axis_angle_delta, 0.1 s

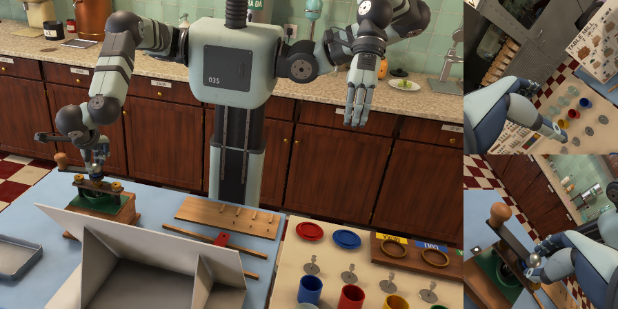R 466 -249 205, -1 -1 -100, -99 -13 1, 33, tips 13 16 105, 20 62 106, 6 62 105, -8 34 55. L 438 344 445, 0 0 -100, -100 0 0, 81, tips 13 10 103, 18 -89 104, 3 -89 105, -11 -90 102. Base. Camera 1241 282 776, -84 -19 -51, -25 97 6

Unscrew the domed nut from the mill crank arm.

right position: -0.1 0.0 0.0; rotation: 0.00 -0.01 -1.00 21.8; gripper: 3.3; thumb: 0.0 0.0 0.0; index: 0.0 0.0 0.0; middle: 0.0 0.0 0.0; ring: 0.0 0.0 0.0
left position: 0.0 0.0 0.0; rotation: 1.00 0.00 0.03 0.1
base: 0.0 0.0 0.0
